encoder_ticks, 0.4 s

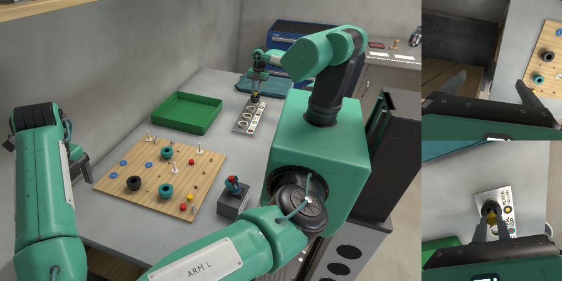R joints 97 105 -96 92 -91 92 -99, 345 -741 109, -1 1 -100, -100 6 1, 22. L joints 105 57 -85 99 -80 105 -136, 571 339 278, 1 0 -100, 0 -100 0, 110. Torso joints 542. Camera 118 619 767, 27 -75 -60, -94 -35 2
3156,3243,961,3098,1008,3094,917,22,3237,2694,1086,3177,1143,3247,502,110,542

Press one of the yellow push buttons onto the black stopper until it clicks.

3153,3241,962,3093,1005,3092,913,10,3237,2694,1085,3177,1143,3248,502,110,542
